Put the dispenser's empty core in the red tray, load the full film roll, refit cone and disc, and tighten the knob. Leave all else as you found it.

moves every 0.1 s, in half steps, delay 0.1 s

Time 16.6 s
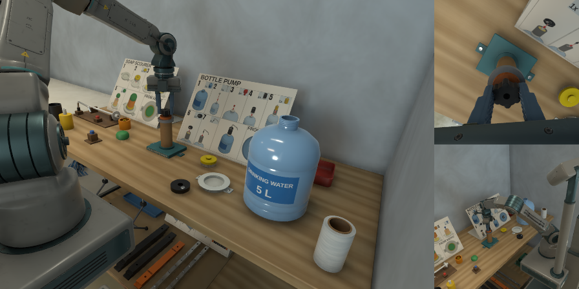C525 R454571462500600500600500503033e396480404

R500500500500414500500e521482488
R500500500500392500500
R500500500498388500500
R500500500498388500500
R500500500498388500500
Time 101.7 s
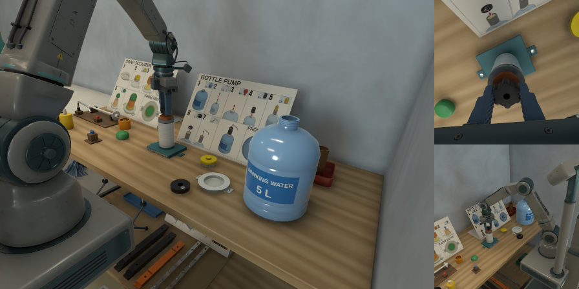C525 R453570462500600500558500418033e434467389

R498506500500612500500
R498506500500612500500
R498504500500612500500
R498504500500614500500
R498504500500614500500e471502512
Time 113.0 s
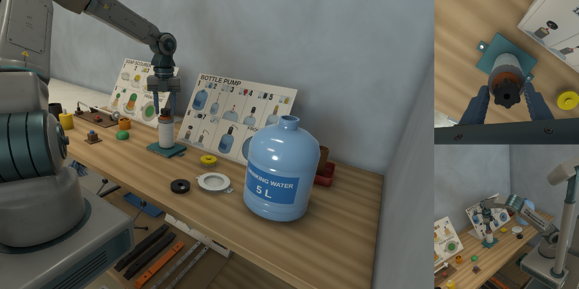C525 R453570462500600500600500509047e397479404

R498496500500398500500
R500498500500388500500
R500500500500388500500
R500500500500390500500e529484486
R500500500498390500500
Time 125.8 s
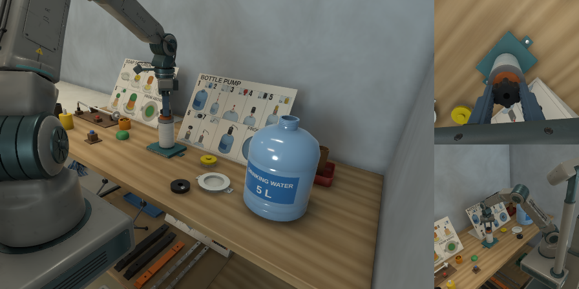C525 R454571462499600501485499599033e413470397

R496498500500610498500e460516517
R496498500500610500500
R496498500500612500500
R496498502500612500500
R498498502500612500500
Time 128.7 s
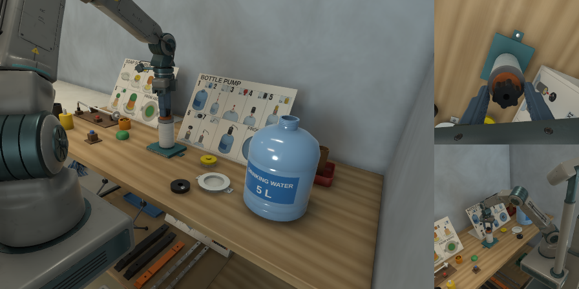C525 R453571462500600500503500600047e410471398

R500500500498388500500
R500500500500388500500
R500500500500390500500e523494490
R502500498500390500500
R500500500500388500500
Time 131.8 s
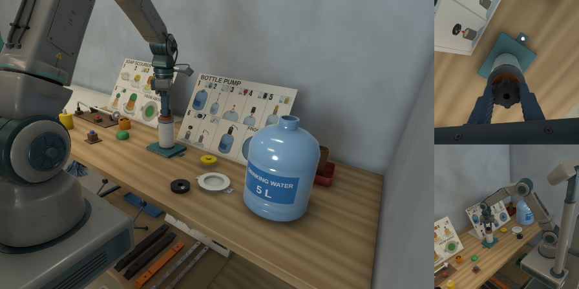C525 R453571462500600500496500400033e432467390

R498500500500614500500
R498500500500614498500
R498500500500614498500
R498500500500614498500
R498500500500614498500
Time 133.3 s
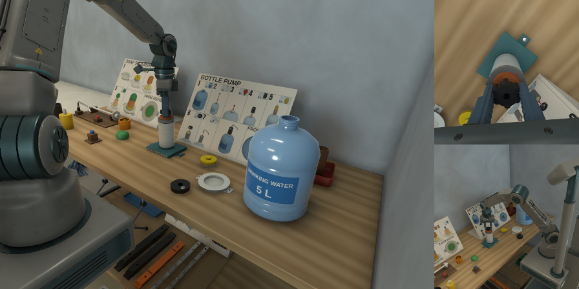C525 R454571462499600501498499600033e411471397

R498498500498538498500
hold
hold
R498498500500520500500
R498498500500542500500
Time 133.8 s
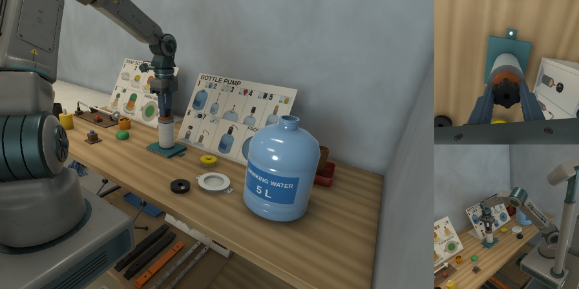C525 R454571462500600500534500594033e407473399

R498498500500552500500
R498498500500552500500
R498498500500554500500
R498498500500554500500
R498498500500554500500
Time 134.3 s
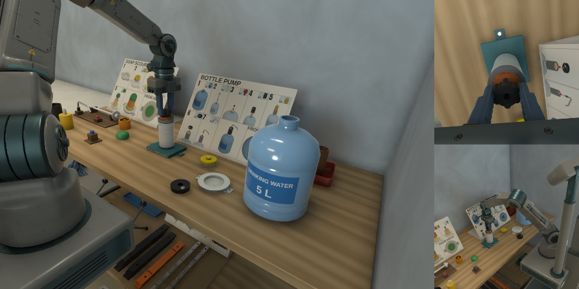C525 R454571462500600500570500572033e404475401

R498498500500552500500
R498498500500534500500
R498498500500516500500
hold
hold
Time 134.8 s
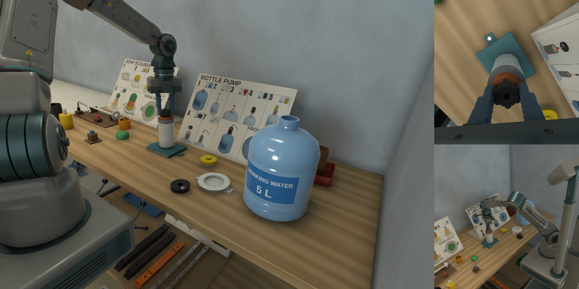C525 R453571462500600500589500546033e401476402

R500500500500500500500
hold
hold
hold
R500500500500500500537
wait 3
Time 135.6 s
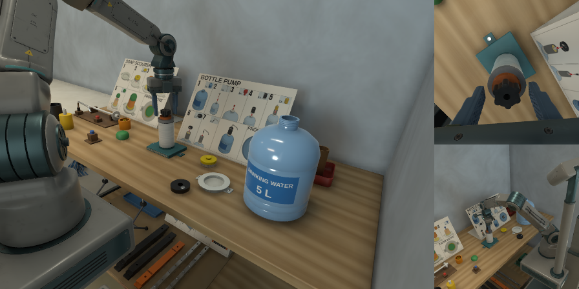C525 R453571462500600500589500546071e401476402

R500498498
R500484500500502500500
R498464500
R497446492504496498500
R494438477508486495500
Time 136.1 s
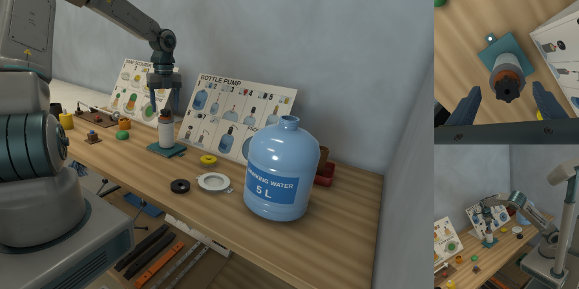C525 R453566462500600500589500545070e401475401

R491444465515478491500
R488458457519472490500
R486466453521468488500
R486468451521468488500
R488470457519470490500
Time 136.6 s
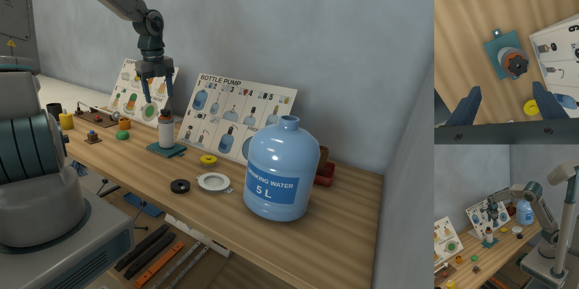C525 R450554452507598517576484563070e402462378

R489474463515474491500
R490482471511480493500
R492488479508486495500
R497494490
hold
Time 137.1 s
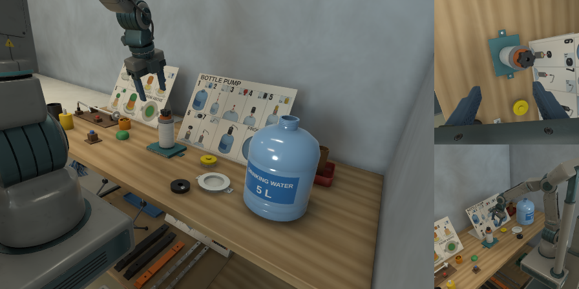C525 R448549444509595530561471573070e416454354

R500500500500500500500
hold
hold
hold
hold
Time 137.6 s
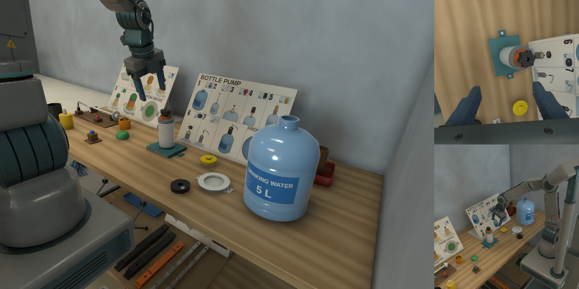C525 R448549444509595530561471573070e418454352

hold
hold
hold
hold
hold
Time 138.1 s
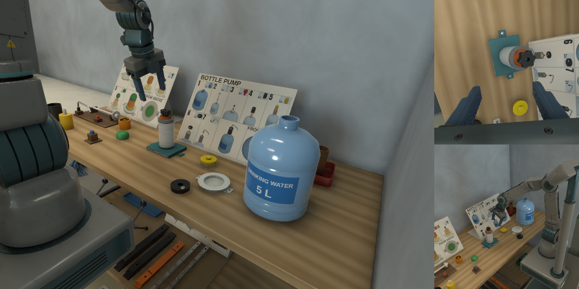C525 R448549444509595530561471573070e418454352

hold
hold
hold
hold
hold
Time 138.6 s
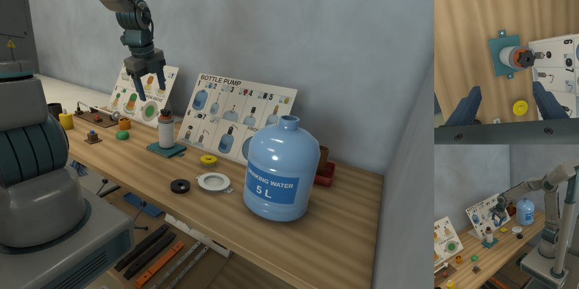C525 R448549444509595530561471573070e418454352

done
